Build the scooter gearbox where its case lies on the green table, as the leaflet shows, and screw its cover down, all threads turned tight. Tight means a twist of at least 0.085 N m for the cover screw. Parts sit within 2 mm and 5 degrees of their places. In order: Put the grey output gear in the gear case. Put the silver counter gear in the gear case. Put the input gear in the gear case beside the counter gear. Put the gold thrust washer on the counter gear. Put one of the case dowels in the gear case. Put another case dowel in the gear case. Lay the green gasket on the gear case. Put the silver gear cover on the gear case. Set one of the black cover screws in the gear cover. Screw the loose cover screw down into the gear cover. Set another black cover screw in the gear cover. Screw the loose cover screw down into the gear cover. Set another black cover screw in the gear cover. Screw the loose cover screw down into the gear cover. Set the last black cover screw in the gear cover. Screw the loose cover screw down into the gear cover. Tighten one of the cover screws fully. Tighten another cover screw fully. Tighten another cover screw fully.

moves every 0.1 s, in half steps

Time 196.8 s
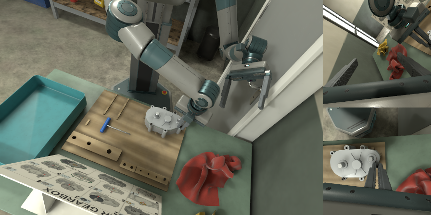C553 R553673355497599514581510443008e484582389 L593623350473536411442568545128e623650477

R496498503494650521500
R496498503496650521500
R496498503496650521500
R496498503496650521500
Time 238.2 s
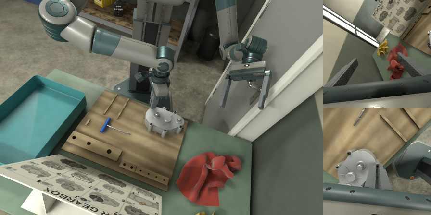C553 R520673378500600500472500596008e437590388 L593623350473536411442568545128e623650477

R496498503500452500510
R496498503500402500507
R498498502500362500500
R498498502500346500500e510464488
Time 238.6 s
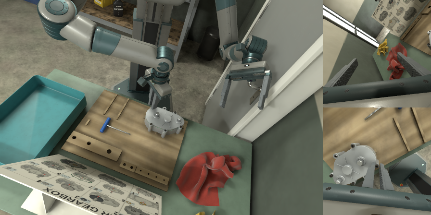C553 R520673378500600500437500578015e438588387 L593623350473536411442568545128e623650477

R500498502500344500500
R498498502500342500500
R498498500500342498500e510464490
R496498501500340500500
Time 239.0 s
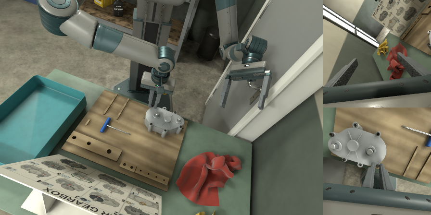C553 R520673378500600500400500503015e439582385 L593623350473536411442568545128e623650477

R496498501500340500500
R498498502500340500500
R498498502502342500500
R498498502502342500500e509468492
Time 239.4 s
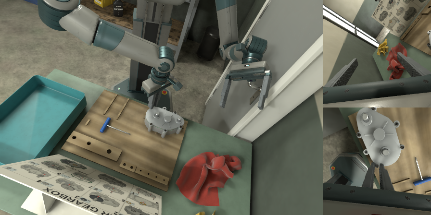C553 R520673378500600500434500425015e441577384 L593623350473536411442568545128e623650478

R498498502500342500500
R498496502500340500500
R498496502500340500500
R498496500500340500500
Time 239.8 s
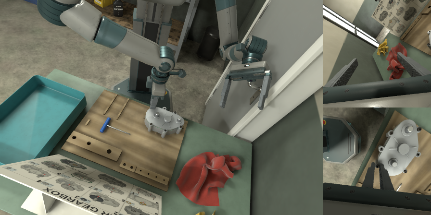C553 R520673378499600500504500400015e443572383 L593623350473536411442568545128e623650477

R496498501500342500500e509474496
R498498500500342500500
R498498502502342500500
R498500502500342500500
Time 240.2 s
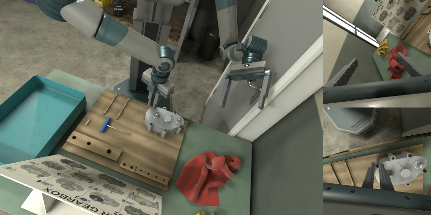C553 R520673378500600500585500447015e444568382 L593623350473536411442568545128e623650477

R498498502500342500500
R498498502500344500500
R498498502500346500500e516480497
R498498502500352500500
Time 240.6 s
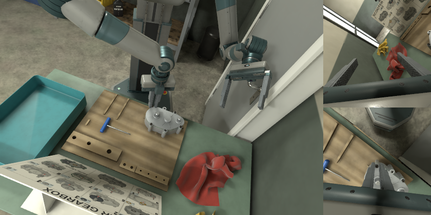C553 R520673378500600500595500530015e445565382 L593623350473536411442568545128e623650477

R498498500500386500500
R498498502500432500500
hold
hold
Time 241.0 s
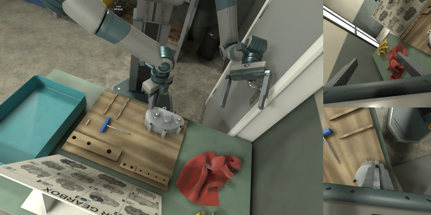C553 R520673378500600500570500571015e446563382 L593623351473536411442568545128e623650477

hold
hold
R498498500500544500485
R498498500500590500500
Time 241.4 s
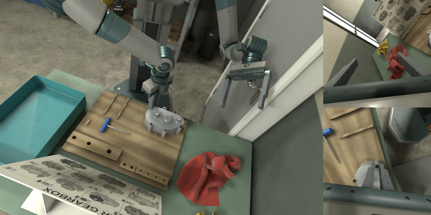C553 R520673378500600500571500570009e446563382 L593623350473536411442568545128e623650477

R498498500500628500500
R498498500500642500500e492514501
R498498500500646500500
R498498500500648500500
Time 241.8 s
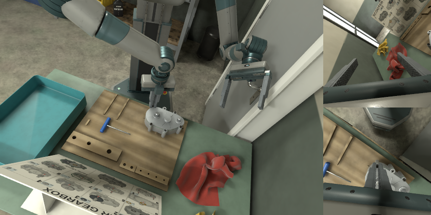C553 R520673378500600500599500515008e445566382 L593623350473536411442568545128e623650477

R498498500498648500500
R498498500498648500500
R498498500498648500500
R498498500500648500500e491522504
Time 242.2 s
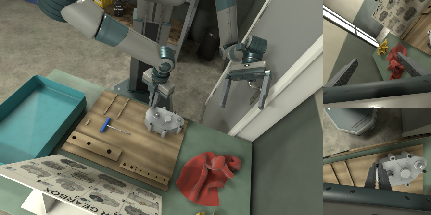C553 R520673378499600500572500431008e444569382 L593623351473536411442568545128e623650477

R496498503500648500500
R496498503500640500500
R496498503500604500500
hold
